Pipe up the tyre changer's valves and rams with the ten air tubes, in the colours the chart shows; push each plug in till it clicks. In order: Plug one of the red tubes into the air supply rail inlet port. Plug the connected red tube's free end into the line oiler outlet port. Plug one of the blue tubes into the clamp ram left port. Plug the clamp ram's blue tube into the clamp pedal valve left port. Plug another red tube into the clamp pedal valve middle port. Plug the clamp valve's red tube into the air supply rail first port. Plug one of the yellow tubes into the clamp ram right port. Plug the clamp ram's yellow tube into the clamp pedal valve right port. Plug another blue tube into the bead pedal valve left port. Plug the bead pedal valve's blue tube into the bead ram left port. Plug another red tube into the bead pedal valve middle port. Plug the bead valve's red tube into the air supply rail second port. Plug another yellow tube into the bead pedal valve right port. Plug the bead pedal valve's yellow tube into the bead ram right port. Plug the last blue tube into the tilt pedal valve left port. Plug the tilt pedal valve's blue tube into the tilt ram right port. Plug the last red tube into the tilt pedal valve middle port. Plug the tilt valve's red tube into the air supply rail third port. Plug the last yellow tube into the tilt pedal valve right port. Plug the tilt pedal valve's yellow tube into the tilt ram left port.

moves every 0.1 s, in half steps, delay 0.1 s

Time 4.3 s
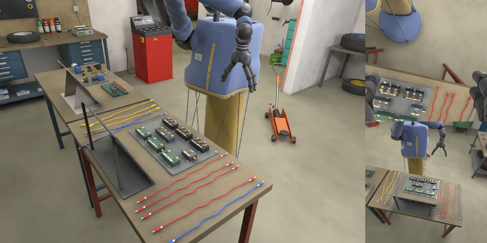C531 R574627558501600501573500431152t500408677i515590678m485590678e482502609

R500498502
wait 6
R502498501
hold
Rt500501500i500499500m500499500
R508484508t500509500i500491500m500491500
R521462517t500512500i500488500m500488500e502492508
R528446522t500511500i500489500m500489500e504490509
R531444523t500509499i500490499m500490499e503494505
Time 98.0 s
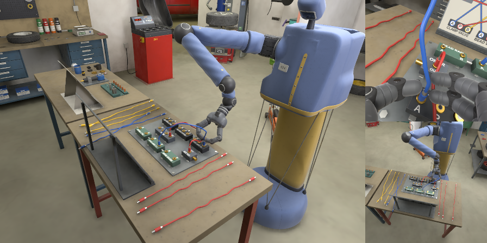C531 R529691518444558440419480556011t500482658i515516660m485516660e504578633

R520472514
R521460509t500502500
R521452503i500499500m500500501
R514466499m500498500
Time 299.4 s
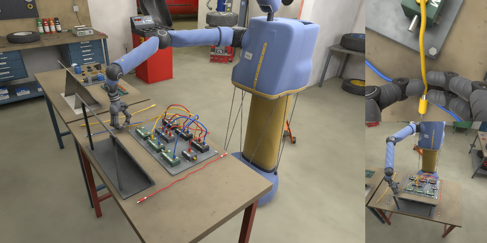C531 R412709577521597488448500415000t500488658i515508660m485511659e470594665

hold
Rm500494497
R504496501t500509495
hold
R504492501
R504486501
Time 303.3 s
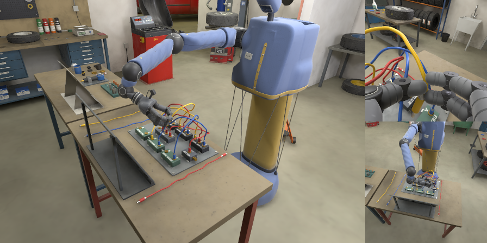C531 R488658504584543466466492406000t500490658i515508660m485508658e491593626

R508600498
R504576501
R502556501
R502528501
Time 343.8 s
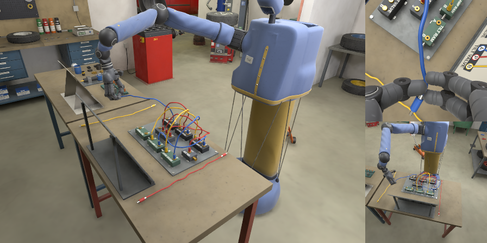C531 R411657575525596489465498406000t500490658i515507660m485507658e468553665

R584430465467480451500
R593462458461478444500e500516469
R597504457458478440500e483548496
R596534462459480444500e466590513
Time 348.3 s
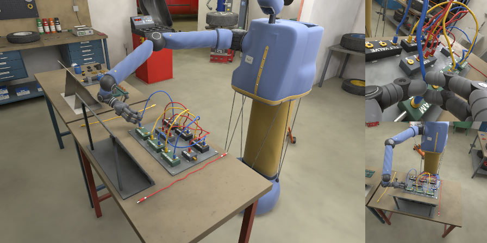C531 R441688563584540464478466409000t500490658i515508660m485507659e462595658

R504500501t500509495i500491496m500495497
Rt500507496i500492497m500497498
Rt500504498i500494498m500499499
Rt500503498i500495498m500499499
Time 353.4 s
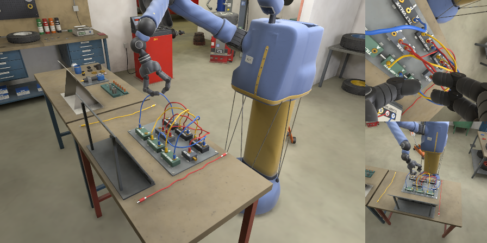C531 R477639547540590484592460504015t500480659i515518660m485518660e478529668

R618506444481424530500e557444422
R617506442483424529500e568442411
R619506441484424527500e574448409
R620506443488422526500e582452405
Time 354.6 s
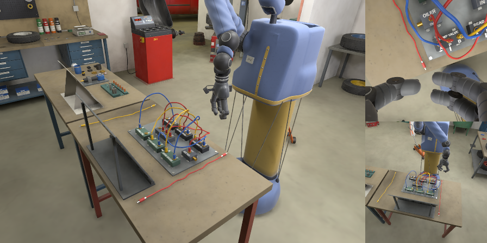C531 R548653512503600499474502597015t500480659i515518660m485518660e532506609

R524598488499456504500e457596445
R512582497500470500500e466576461
R507562502500482500500e463566476
R503534503498490500500e468546489
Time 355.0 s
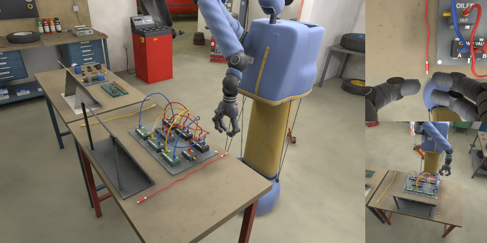C531 R554675508500600501442500582015t500480659i515518660m485518660e526524596

Re484522496
hold
hold
hold
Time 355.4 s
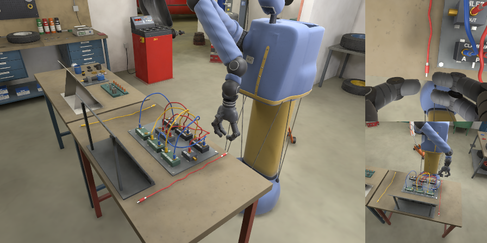C531 R554679508500600500438500579015t500480659i515518660m485518660e522529595

hold
R500500500
hold
hold
hold
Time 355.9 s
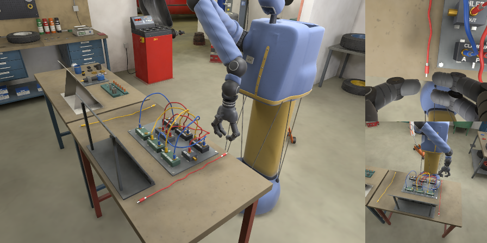C531 R554679508500600500439500579015t500480659i515518660m485518660e522529595

R495530495503500505500e500534477
R487562491508500508500e489576457
R484586487510500508500e479608450
R483590488510500508500e478616454
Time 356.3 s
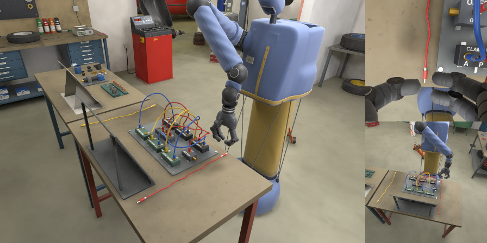C531 R552688507497600504439495579015t500480659i515518660m485518660e521536591

R486582493508500508500e488604460
R493564498506500507500e489586472
R498548499e484574484
R500538500e489556488
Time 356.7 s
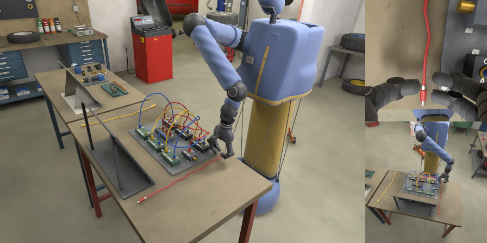C531 R549705506493599510439488578015t500480659i515518660m485518660e517558583

R498530500
R500522500
R502510501
R502506501
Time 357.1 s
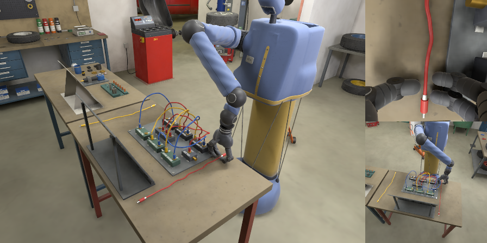C531 R549710505493599510439488578015t500480659i515518660m485517659e516565581

hold
Rm500502501
Rt500504500i500496500m500498501
Rt500505500i500495500m500497501
R502506501i500495500
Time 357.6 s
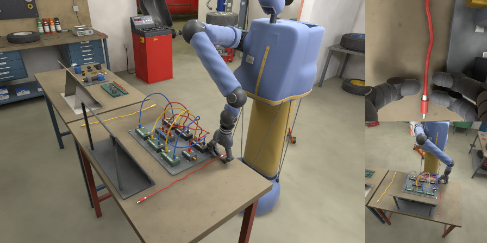C531 R549710505492599510439487578014t500481658i515518660m485517659e516565581

Rt500504500i500495500m500497501
Rt500503500i500495500m500497501
Rt500503500i500495500m500497501
Rt500503500i500495500m500497501
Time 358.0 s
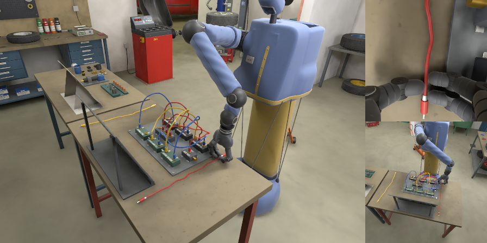C531 R549710505492599510439487578004t500486658i515512660m485513659e516566581

Rt500504500i500495500m500497501
Rt500504500i500494499m500501501
Rt500499500i500494499
Rt500503498i500496497m500498499
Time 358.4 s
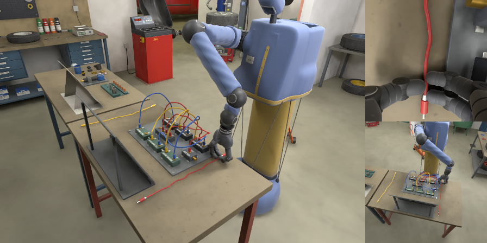C531 R549710505492599510439487578000t500488659i515509662m485512660e516566581

Ri500496497
hold
hold
hold
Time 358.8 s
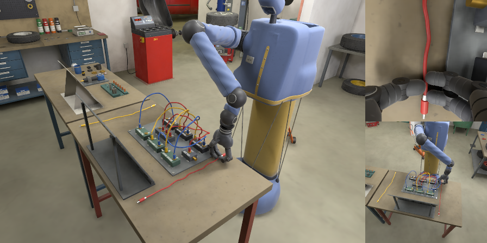C531 R549710505492599510439487578000t500488659i515508661m485511659e516566581

R502502501
R502496501
R502486501
R504474501m500498500
R504456501t500504498
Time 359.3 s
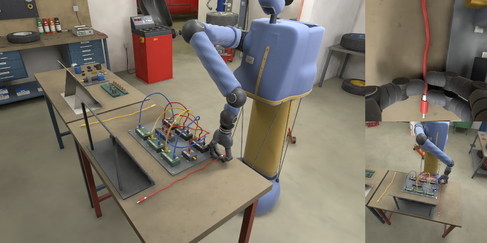C531 R549710506492599510439488578000t500488659i515508661m485511659e516565582

R503448503i500495497
R500464502t500505497m500497498
R502486501
Rt500506497i500494497
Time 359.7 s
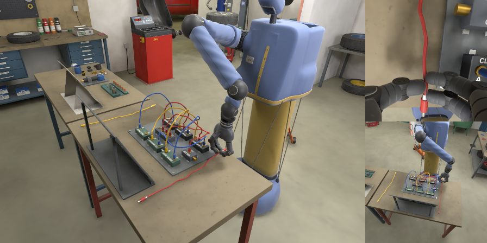C531 R549702506492599509439488578000t500488659i515508661m485511660e515559584

Rm500496499
Rt500506496i500493496
Rt500506496m500496498
Rt500504498i500495497m500498499
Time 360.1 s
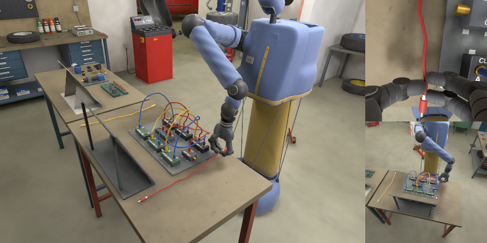C531 R549701506493599509439488578000t500488659i515508661m485510660e516559584

Rm500499499
hold
hold
Rm500498499
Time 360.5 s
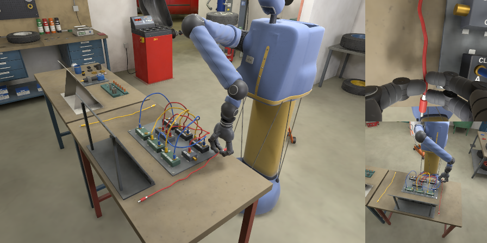C531 R549701506493599509439488578000t500488659i515508661m485510660e516559584

R500492498t500505497m500497499
R492466492496498501500i500494497
R482432484492498500500t500506497
R469400477487500499500t500506496i500493496m500496498
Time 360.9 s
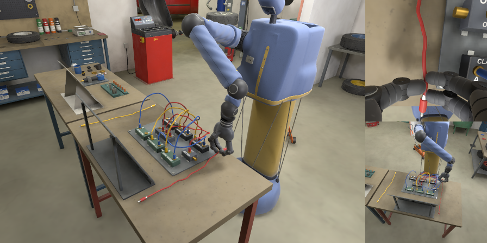C531 R548698505492599508438489578000t500488659i515508661m485510660e515557585

R464380472483500498500t500507496
R459368467483498498500
R458366465483498498500t500505497i500494497m500498499e488432552
R460364463484498500500t500503498i500495497
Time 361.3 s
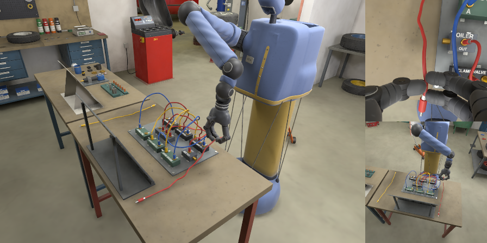C531 R540674498493600497438498578000t500489659i515508661m485510660e511543595

R462366464484498502500
R458366463484500502500
R458368463484500502500t500504498
R457368461486498503500
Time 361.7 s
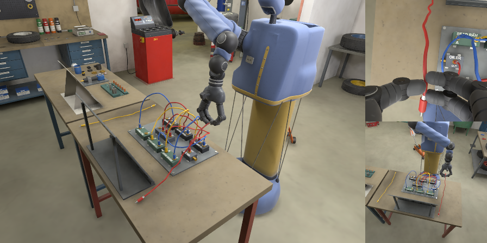C531 R531646490493599485437507577000t500488659i515508661m485510660e511529606

R459370461487498505500t500505497i500494497
R461368458487500507500m500497499e532450515
R459368459487500507500t500506496i500493496m500497498e537452509
R459368459487500507500
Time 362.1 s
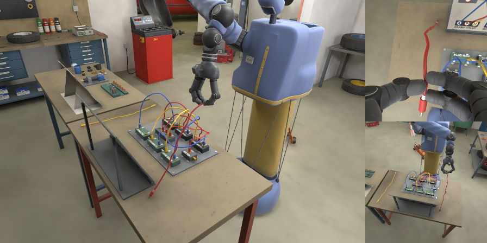C531 R520617481490596475436513576000t500488659i515508662m485510660e515518611

R457372461487500507500t500504498i500495497m500499499
R455368460487500507500
R457370459487500507500
R459368459487500507500
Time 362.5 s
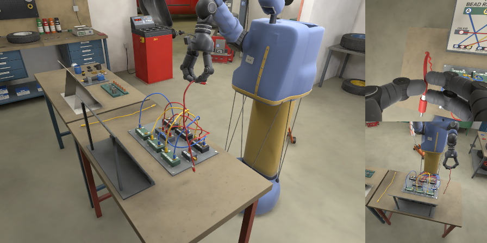C531 R510589472486593467435517574000t500488659i515509662m485510659e524509612

R457368461487500507500
R452372473488500509500
R444374489490500509500
R431388521492500510500
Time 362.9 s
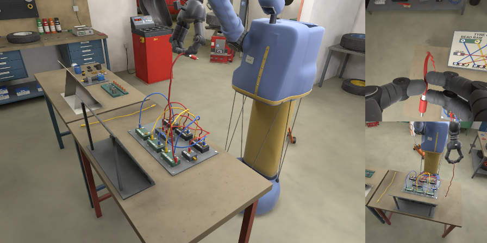C531 R499561464482590459434520573000t500488659i515509662m485510659e535504609

R420404553495502512500
R414432585499502511500
R418460607502502508500m500498499
R421482621504502507500
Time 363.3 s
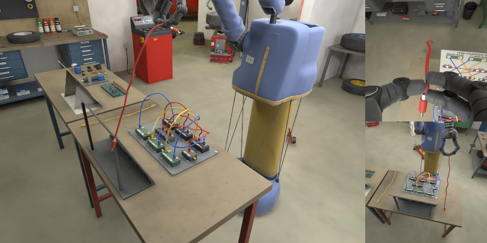C531 R482541473476587457433518572000t500488659i515509662m485510659e536497615

R428492623506502507500t500505497m500497499
R430498623508502508500t500504498m500498499
R431498620508502508500
R433498618508504506500
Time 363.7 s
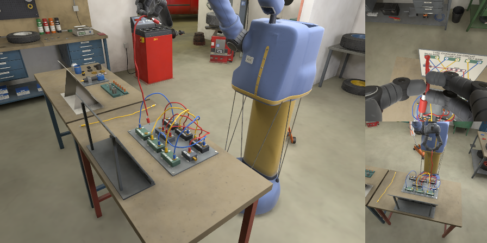C531 R465539500471587460433512574000t500488659i515509662m485510659e526490639

R431496620508504506500
R429496621508502506500
R430496623508502506500
R430496623508502506500
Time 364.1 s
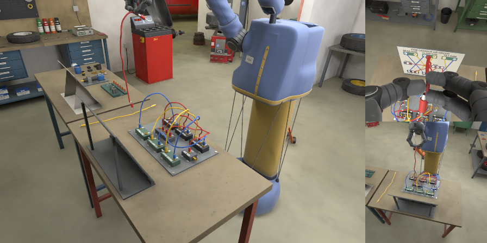C531 R449539526466587464434505575000t500488659i515509662m485510659e519487659

R429496621508502506500e468510572
R431496620508504506500e466516568
R429498621508504506500
R429496621508502508500
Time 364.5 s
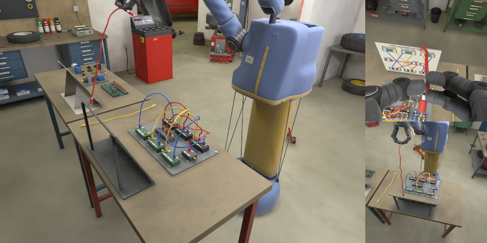C531 R434539550462587468435499576000t500488659i515509662m485510659e513488678

R431494620508502508500
R433496620508504506500
R434502622508504506500
R437518621508502508500e488514569
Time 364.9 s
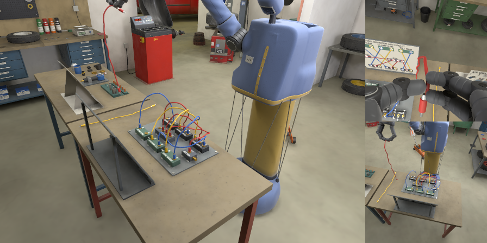C531 R416539580457587474437491577000t500488659i515508662m485510659e511489694

R445540619508502506500e484520576
R463568608508504506500
R483594591
R504616567503502503500
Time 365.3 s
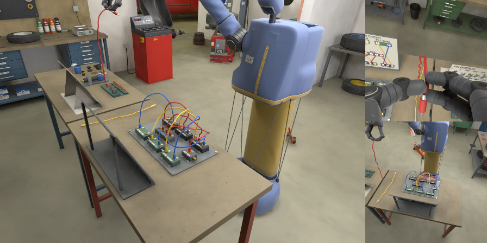C531 R404548605453586479438485577000t500488659i515509662m485510659e508494712

R518616547503500503500e473550573
R518574524
R514522505
hold
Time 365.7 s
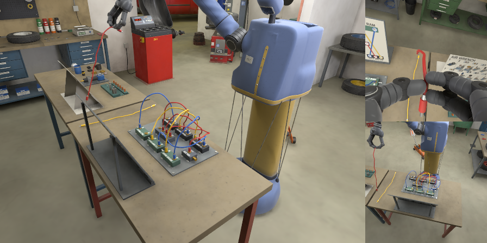C531 R405571617451585481439482577000t500488659i515508662m485510659e503502727

hold
R502496500
hold
hold
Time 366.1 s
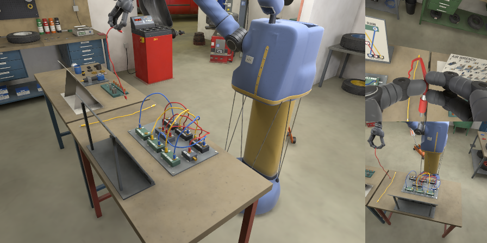C531 R405571616451585481439482577000t500488659i515508662m485510659e503503727

hold
hold
hold
R517554510
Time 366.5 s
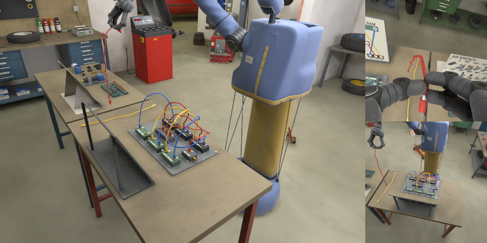C531 R405571616451585481439482577000t500488659i515508662m485510659e503503727

R530612521
R536634528e469554549
R537626524500500500500e467558543
R546620511500498500500e443596545
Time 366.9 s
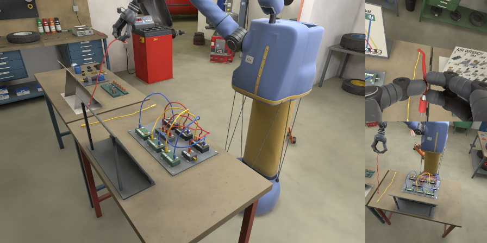C531 R410590620451585481439482577000t500488659i515508662m485510659e499510735

R554618501498496500500e438614548
R561614489494492501500e456592540
R573610471490488500500e470568530
R587598453486486501500e474558521
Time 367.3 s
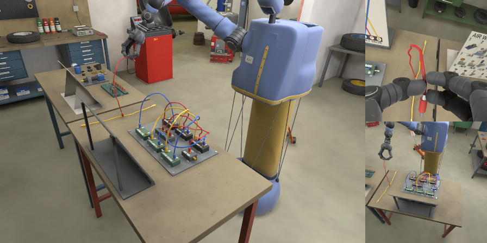C531 R419613621451585480438482576000t500488659i515508661m485510659e489528743

R596584437482484502500e474554513
R601570425480480503500e476548504
R601560417478478503500t500505497i500494497m500497499e474544496
R602556413476478504500e472546486
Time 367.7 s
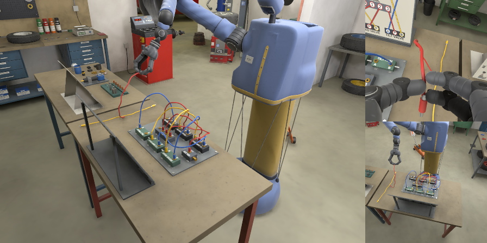C531 R437634610452581466430488571000t500488659i515508661m485510659e484537743

R602556413476480504500t500506496i500493496e468548477
R597562416477480506500m500496498e461558468
R591570420477480508500t500507496e456568466
R578580433479484507500i500492496m500495498e456578466
